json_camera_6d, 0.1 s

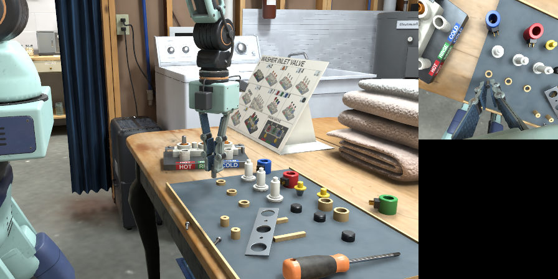R 10 52 941, 0 97 25, 83 14 -54, 11. Camera 1112, 0 -97 -25
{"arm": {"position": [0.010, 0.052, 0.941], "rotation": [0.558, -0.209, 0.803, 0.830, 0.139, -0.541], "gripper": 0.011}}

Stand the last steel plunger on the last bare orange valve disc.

{"arm": {"position": [0.014, 0.014, 0.953], "rotation": [0.558, -0.208, 0.803, 0.830, 0.139, -0.541], "gripper": 0.008}}
